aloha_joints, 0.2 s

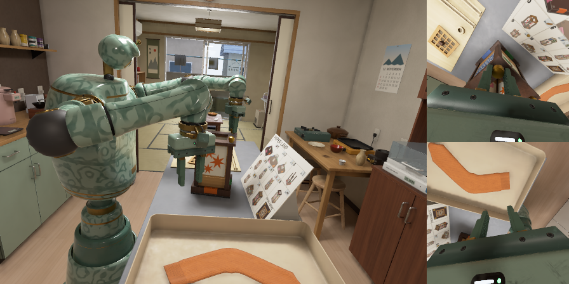R joints 117 75 -95 105 -127 129 43, 419 -418 1120, 0 0 -100, -86 -51 0, 40. L joints 113 17 -100 60 -112 114 30, 586 130 1121, 0 0 -100, 42 -91 0, 24. Torso joints 345. Base. Camera 444 -992 1405, 5 95 -30, 100 -2 7
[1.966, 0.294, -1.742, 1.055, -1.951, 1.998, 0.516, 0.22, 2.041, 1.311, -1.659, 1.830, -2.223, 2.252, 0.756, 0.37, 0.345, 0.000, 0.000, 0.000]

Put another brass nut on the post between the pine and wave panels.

[1.981, 0.296, -1.776, 1.062, -1.905, 1.961, 0.041, 0.13, 2.041, 1.309, -1.659, 1.828, -2.223, 2.252, 0.756, 0.37, 0.345, 0.000, 0.000, 0.000]
